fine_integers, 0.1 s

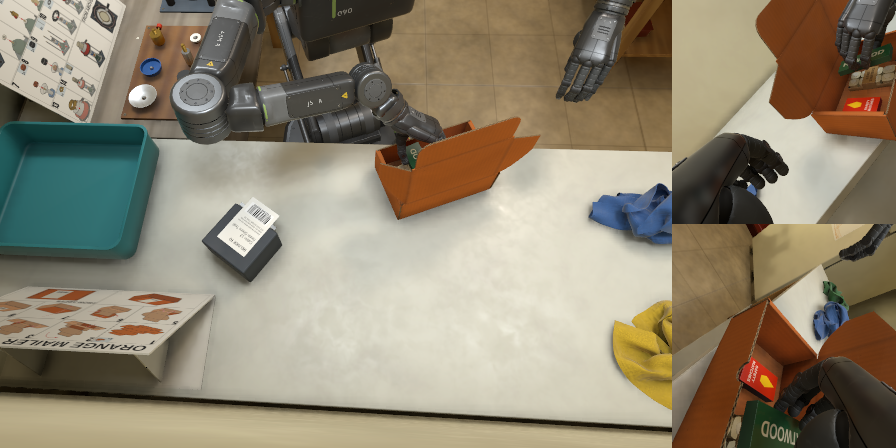R 464 8 845, 36 -7 -93, 25 97 3, 40, tips 16 16 125, 21 69 126, 4 75 125, -13 66 122, -27 68 109. L 439 333 933, 7 -6 -100, -76 64 -9, 66, tips 15 -6 124, 21 -87 125, 4 -87 125, -12 -88 122, -28 -90 109. Base. Camera 895 -288 1709, -37 8 -93, 32 95 -4
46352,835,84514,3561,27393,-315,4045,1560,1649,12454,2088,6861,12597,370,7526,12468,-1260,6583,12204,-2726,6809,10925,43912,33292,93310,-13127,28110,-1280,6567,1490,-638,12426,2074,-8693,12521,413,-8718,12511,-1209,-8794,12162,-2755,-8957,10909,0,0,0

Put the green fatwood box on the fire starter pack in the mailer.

46602,364,81471,3560,27383,-307,2520,1643,2467,12354,2052,6031,12393,367,7531,12464,-1262,6577,12206,-2731,6804,10926,43924,33270,93322,-13120,28101,-1276,6597,1493,-610,12425,2089,-8600,12585,414,-8734,12513,-1208,-8806,12163,-2705,-8936,10896,-12,15,1
